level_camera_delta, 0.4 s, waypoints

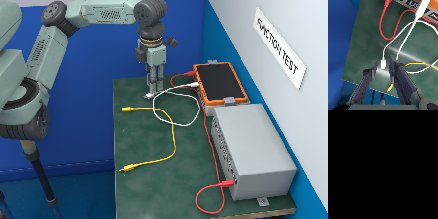R -38 637 855, 1 100 1, 50 0 -87, 29. Base. Camera 685, 0 66 75, 100 0 0

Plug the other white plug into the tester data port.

R500520499500501500500 B500500500
